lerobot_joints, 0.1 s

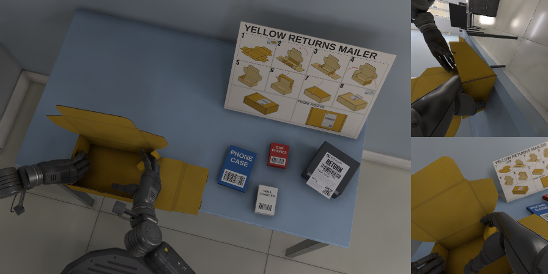R joints 17 35 -42 131 -3 -59 107, 440 -60 892, 40 72 -56, 89 -45 6, 96, tips 15 -12 123, 21 106 124, 5 106 126, -14 109 121, -28 105 102. L joints 31 52 -56 119 37 -33 -43, 446 119 807, 72 -2 -69, 1 100 -2, 5, tips 16 -45 124, 21 -65 124, 4 -64 124, -12 -63 121, -27 -66 109. Torso joints 274. Base. Camera 189 -330 2082, 31 7 -95, 24 -97 1
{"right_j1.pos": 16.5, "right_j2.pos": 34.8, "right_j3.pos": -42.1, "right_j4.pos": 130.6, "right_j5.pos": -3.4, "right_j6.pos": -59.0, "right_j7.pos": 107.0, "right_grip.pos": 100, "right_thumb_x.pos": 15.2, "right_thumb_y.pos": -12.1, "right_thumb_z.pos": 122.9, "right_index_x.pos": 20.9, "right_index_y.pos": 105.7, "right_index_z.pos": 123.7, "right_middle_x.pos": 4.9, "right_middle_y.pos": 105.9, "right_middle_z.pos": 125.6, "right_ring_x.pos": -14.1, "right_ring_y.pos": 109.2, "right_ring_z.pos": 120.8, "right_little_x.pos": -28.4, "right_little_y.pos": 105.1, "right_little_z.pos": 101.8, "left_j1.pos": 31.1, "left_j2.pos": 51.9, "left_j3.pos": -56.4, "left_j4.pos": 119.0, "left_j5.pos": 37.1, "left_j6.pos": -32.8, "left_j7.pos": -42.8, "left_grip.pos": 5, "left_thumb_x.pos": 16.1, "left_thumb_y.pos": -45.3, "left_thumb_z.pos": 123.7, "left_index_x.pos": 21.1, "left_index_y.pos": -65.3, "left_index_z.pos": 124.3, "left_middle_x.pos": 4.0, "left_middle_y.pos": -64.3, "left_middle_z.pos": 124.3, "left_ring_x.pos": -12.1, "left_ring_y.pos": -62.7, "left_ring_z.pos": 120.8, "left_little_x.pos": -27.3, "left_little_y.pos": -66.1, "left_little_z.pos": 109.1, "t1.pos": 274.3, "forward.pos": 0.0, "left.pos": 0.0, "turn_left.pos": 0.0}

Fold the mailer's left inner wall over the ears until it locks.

{"right_j1.pos": 16.7, "right_j2.pos": 34.8, "right_j3.pos": -42.3, "right_j4.pos": 130.4, "right_j5.pos": -2.8, "right_j6.pos": -58.8, "right_j7.pos": 107.0, "right_grip.pos": 100, "right_thumb_x.pos": 15.1, "right_thumb_y.pos": -12.0, "right_thumb_z.pos": 122.9, "right_index_x.pos": 20.9, "right_index_y.pos": 106.7, "right_index_z.pos": 123.8, "right_middle_x.pos": 3.7, "right_middle_y.pos": 103.3, "right_middle_z.pos": 126.2, "right_ring_x.pos": -11.3, "right_ring_y.pos": 100.6, "right_ring_z.pos": 124.2, "right_little_x.pos": -27.7, "right_little_y.pos": 104.3, "right_little_z.pos": 102.4, "left_j1.pos": 30.6, "left_j2.pos": 52.2, "left_j3.pos": -56.8, "left_j4.pos": 118.4, "left_j5.pos": 36.9, "left_j6.pos": -31.6, "left_j7.pos": -43.6, "left_grip.pos": 0, "left_thumb_x.pos": 17.2, "left_thumb_y.pos": -61.9, "left_thumb_z.pos": 116.5, "left_index_x.pos": 20.9, "left_index_y.pos": -58.1, "left_index_z.pos": 122.6, "left_middle_x.pos": 4.2, "left_middle_y.pos": -61.7, "left_middle_z.pos": 123.5, "left_ring_x.pos": -12.1, "left_ring_y.pos": -61.4, "left_ring_z.pos": 120.4, "left_little_x.pos": -27.4, "left_little_y.pos": -66.8, "left_little_z.pos": 109.1, "t1.pos": 274.0, "forward.pos": -0.1, "left.pos": 0.0, "turn_left.pos": 0.0}
